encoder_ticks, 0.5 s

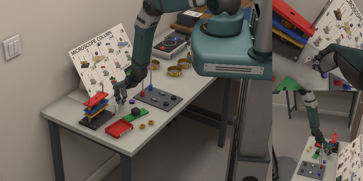R joints 42 102 68 -28 0, 464 -347 44, 0 0 -100, 74 -67 0, 4, tips 15 35 124, 24 55 126, 6 54 126. Torso joints 980. Base. Camera 172 1423 1220, 10 -84 -53, -99 -12 0
2529,3209,2827,1735,2045,4,15,35,124,24,55,126,6,54,126,980,0,0,2048

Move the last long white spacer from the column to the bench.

2529,3227,2803,1740,2045,0,16,42,122,23,51,124,6,52,125,980,0,0,2048
